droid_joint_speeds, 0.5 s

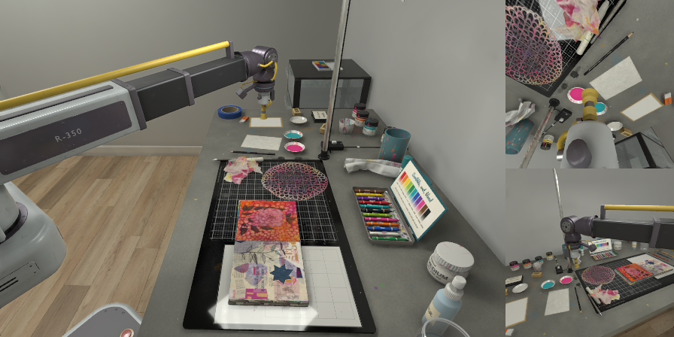R joints 9 94 116 167 0 -94 -9, 802 -115 153, 0 0 -100, 0 100 0, 40. Torso joints 560. Camera 54 -644 553, 66 51 -55, 61 -80 -1

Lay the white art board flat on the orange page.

[-0.13, -0.19, 0.055, 0.052, 0.00, 0.19, 0.13, 0.00, 0.000]
